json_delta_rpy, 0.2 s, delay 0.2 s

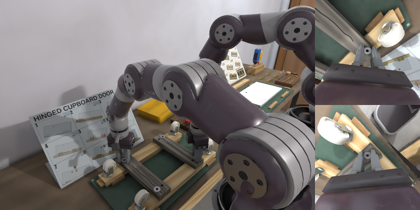R 371 -103 56, 1 0 -100, -82 58 -1, 22. L 571 120 56, 0 0 -100, 82 57 0, 22. Base. Camera 7 446 636, 65 -60 -47, -69 -72 -3

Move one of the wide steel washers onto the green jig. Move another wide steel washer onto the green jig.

{"right": {"position": {"x": 0.6, "y": 4.1, "z": 10.5}, "grip": 0.00}, "left": {"position": {"x": 0.6, "y": -4.6, "z": 10.7}, "grip": 0.00}}
